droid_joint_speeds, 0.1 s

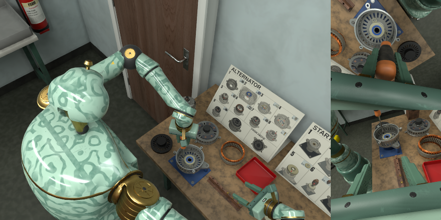R joints 60 75 -80 76 -58 94 -138, 395 -376 223, -1 88 -48, 100 1 -1, 60. L joints 107 -5 -116 91 -98 76 -78, 380 -66 222, 3 2 -100, -56 83 0, 29. Torso joints 461. Base. Camera -71 -521 1283, 38 47 -80, 76 -65 -3

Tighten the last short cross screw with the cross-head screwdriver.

[0.00, 0.00, 0.00, 0.00, 0.00, 0.00, 0.00, 0.46, 0.04, -0.02, -0.05, 0.00, 0.10, -0.09, -2.14, 1.00, 0.000, 0.000, 0.000, 0.00]
